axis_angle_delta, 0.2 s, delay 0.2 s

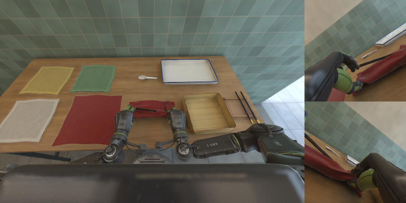R 374 -95 33, 71 10 -70, 70 1 71, 1, tips 20 31 126, 25 49 125, 3 45 123, -10 43 56, -22 42 51. L 353 103 54, 65 -10 -75, -76 2 -66, 30, tips 15 -24 124, 24 -69 125, 6 -70 125, -10 -40 66, -21 -39 59. Base. Head 0 57. Camera 90 0 586, 54 0 -84, 0 -100 0

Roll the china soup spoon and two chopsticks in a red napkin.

right position: 0.0 0.0 0.0; gripper: 0.0; thumb: -0.2 2.8 -1.0; index: -0.5 -1.2 -0.5; middle: 0.1 -0.6 -0.3; ring: 0.0 0.0 0.0; little: 0.1 -0.1 0.1
left position: 0.5 -0.3 2.0; rotation: 0.30 0.73 -0.61 3.0; gripper: 3.1; thumb: 0.0 0.0 0.0; index: 0.0 0.0 0.0; middle: 0.0 0.0 0.1; ring: 0.0 0.0 0.0; little: 0.0 0.0 -0.1
base: 0.0 0.0 0.0
